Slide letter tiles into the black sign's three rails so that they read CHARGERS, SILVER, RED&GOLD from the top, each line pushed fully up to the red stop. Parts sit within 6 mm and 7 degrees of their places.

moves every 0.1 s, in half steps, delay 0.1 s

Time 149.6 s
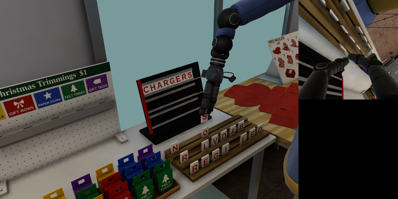C525 R551616469470591472486467407022t500491676i515508677m485562678e675499507

R548478592492502498500
R548482592492502498500
R547480593493502500500
R547480590491502501500
R547480590490502499500e518488494
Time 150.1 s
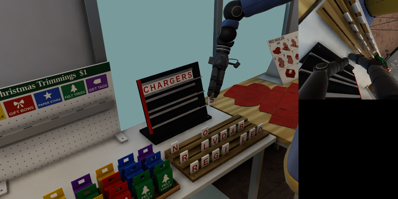C525 R565611495469588465484459410022t500491676i515508677m485562678e690497502

R547480593492502498500e503482498
R545480594492502498500
R539484595492502498500
R525494596493500500500
R501506590495500499500
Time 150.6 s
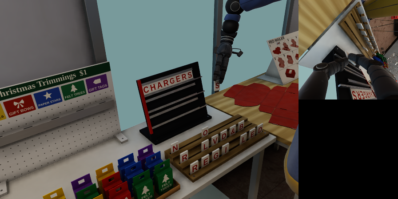C525 R577607522469585457483450415022t500491676i515508677m485562678e692494501

R478516575495502499500e417500529
R470518552496502498500e423502526
R472514532
R485508511
hold
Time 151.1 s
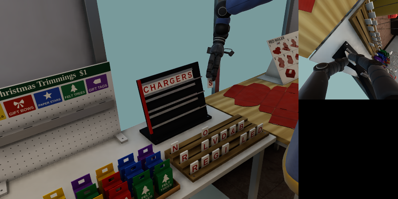C525 R572611538469583453482446418022t500491676i515508677m485562678e676494507

hold
hold
hold
hold
R496498498
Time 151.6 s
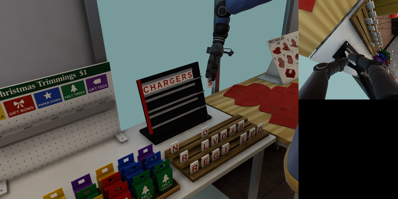C525 R572611538469583454481447417022t500491676i515508677m485562678e675494507

hold
hold
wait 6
R502496496
hold
hold
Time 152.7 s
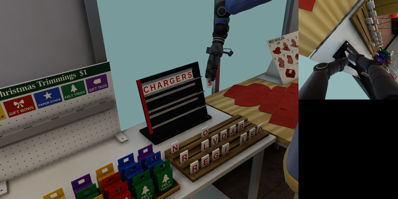C525 R572611538469583454481447417022t500491676i515508677m485562678e675494507

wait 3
R500496496
hold
hold
R489496493499500498500
R478496485498500497500
R469498479
R468498477501502497500
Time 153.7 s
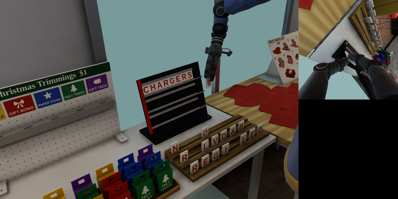C525 R570611537470583453481447418022t500491676i515508677m485562678e673494508

R471496478503506501500
R474494478505510501500
R482496480506514499500
R485496486504516500500
R490498490503510501500
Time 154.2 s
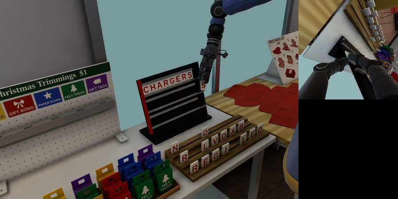C525 R562611532468585458474449418022t500491676i515508677m485562678e675496507

R496500493503504501500
hold
Rt500502498i500497498
Rt500503497i500496497
Rt500504496i500493496
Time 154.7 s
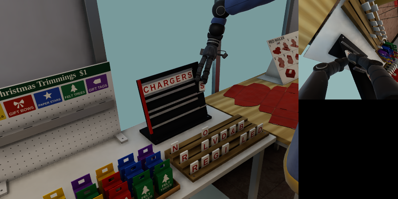C525 R561611531466586461470451418023t500491675i515509676m485562678e677497507

Rt500500499i500505498
Rt500498501i500509499
Rt500496503i500509499
R499496498t500495505i500512501
Rt500498502i500506502
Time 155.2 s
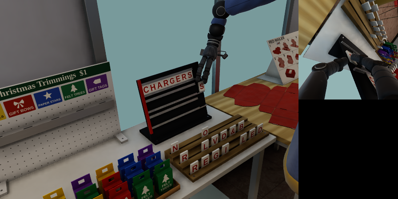C525 R561611531466585461471451418030t500488676i515517674m485562678e677497507

Rt500501500i500501503
Ri500497502
Rt500501499
Rt500501499i500498501
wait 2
R511494507
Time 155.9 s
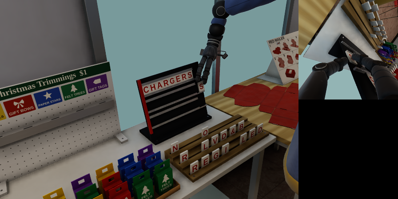C525 R561611531466585461471451418030t500488677i515519678m485562678e677497507

R524490514
R543478494502498499500
R554466462504496500500e560486479
R551466429507496500500e577488474
R539474404509494499500e572496472
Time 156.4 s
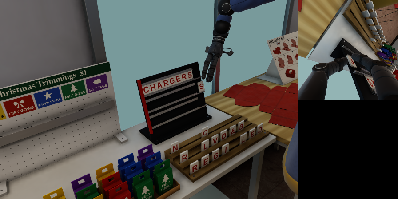C525 R569607530466586462471452417030t500488676i515519678m485562678e686495504

R518494395509494499500e552504477
R498516393507494500500e530512485
R489526393507494500500e518512494
R486526395507494500500e509510495
R488528394507494500500
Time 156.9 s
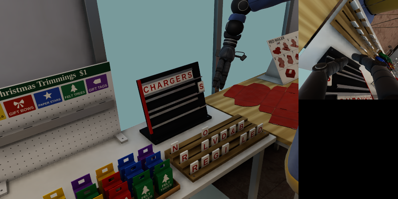C525 R573608503468589468476460412030t500488676i515519678m485562678e699495498

R490528390507494500500
R488524394507494500500
R488530391507494500500
R486528395507494500500e476512511
R489528396507494500500
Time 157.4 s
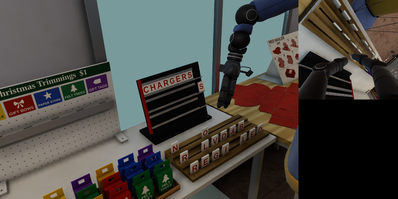C525 R570617474470592474481467407030t500488676i515519678m485562678e697500499

R486530395509494499500
R491538399509494499500
R493548419507494500500
R494556441505494501500e460532511
R497552467
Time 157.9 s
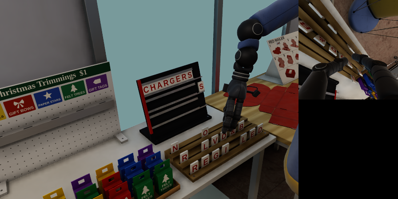C525 R567628448471594480486475404030t500488676i515519678m485562678e683507504

R502540487503500501500
R502522496
hold
hold
R499498498
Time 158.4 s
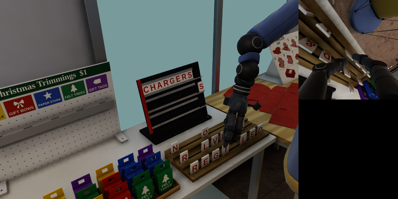C525 R566638444471594482487477403030t500488676i515519678m485562678e678512505

hold
hold
R499512498
R499526498503500501500
R501526497
R501518495
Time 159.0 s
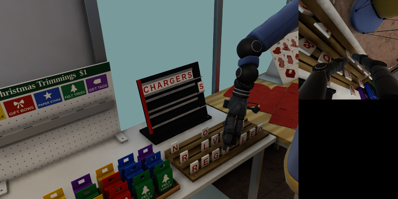C525 R566642444471594482487478403030t500488676i515519678m485562678e678513505

R501508495
hold
hold
Rt500504498i500489498
R499498498i500487497
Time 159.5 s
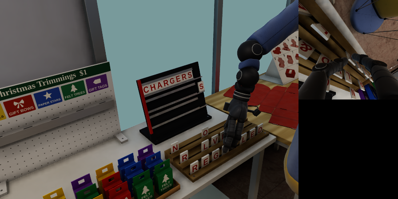C525 R566644444471594483487478403030t500488676i515519678m485562678e678515505

hold
Rt500503499i500491497
Rt500505498i500488495
Rt500507497i500485493
Rt500508497i500483492
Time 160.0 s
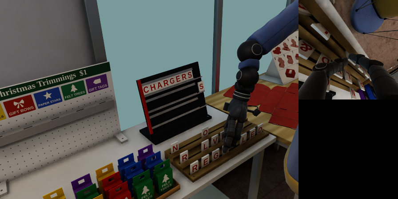C525 R566644444471594483487478403023t500490675i515509677m485562678e678515505

Rt500509496i500482491
Rt500510496i500482490
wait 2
R501474497
R501448497
R500422500497500499500e524458498
R500406507496500500500e534448494
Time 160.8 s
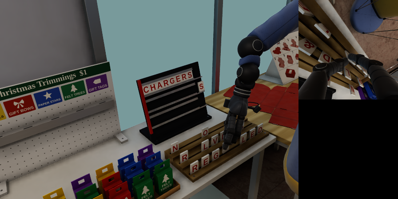C525 R566638444471594483487478403022t500491675i515508676m485562678e679513505

R505414536493500500500e552450486
R513432571490502499500e568456477
R517454594488502500500e570466473
R517468606488502500500
R517476606490502499500
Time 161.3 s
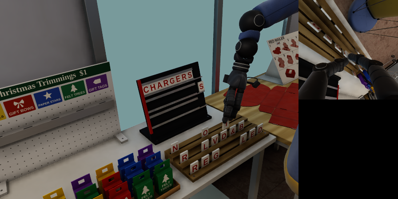C525 R569619458470592476486471405022t500491675i515508676m485562678e693500501

R517478606490502499500
R517476606490502499500
R518476603491502501500
R519476605493502500500e503488498
R519476605492502498500e490488506
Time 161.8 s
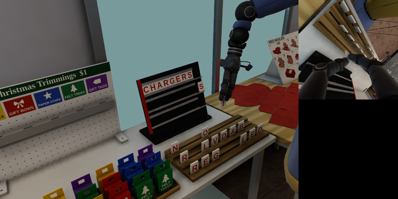C525 R574612488470589467485461409022t500491675i515508676m485562678e701498497

R519476605490502499500e483488510
R516478604490502499500
R508480606493502500500
R499490602492502498500
R483504595492502498500
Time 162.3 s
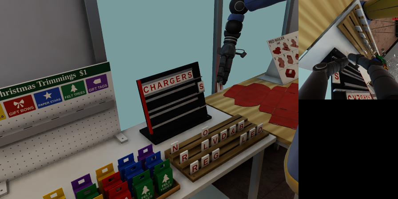C525 R579607517469585459483452414022t500491675i515508676m485562678e696494500

R469516578495502499500e412504532
R466518554497502499500e424504525
R472512532
R486506512502500499500
hold
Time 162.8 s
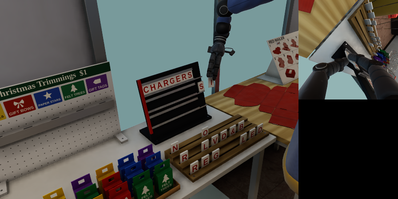C525 R572610537468583454482447417022t500491675i515508676m485562678e677495507

R501498497
hold
hold
hold
hold
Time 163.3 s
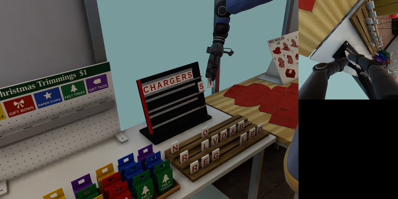C525 R572610538469583454482447417022t500491675i515508676m485562678e676495507

R491498492502502499500
R479498487503504501500
R470496480503504501500
R468496477
R468496477503506501500
